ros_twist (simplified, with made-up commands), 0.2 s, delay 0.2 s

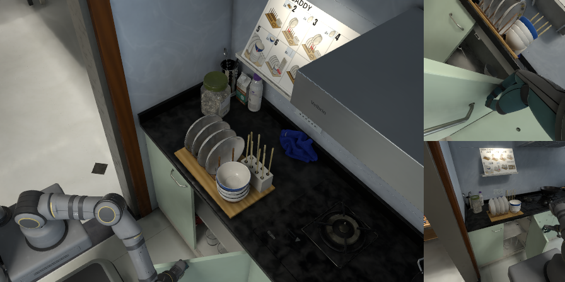R 412 -327 741, 27 7 -96, 92 27 28, 0, tips 12 34 104, 15 44 105, 5 37 57. Base. Camera 115 -931 2323, 37 52 -77, 82 -58 0

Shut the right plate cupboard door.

twist: {linear: {x: 0.179, y: 0.105, z: -0.033}, angular: {x: 0.12, y: -0.42, z: -0.22}}
gripper: {position: 0.000}
thumb: {thumb_x: -0.001, thumb_y: -0.005, thumb_z: 0.000}
index: {index_x: 0.000, index_y: 0.000, index_z: 0.000}
middle: {middle_x: 0.000, middle_y: 0.000, middle_z: 0.000}
cmd_vel: {linear: {x: 0.000, y: 0.000}, angular: {z: 0.00}}
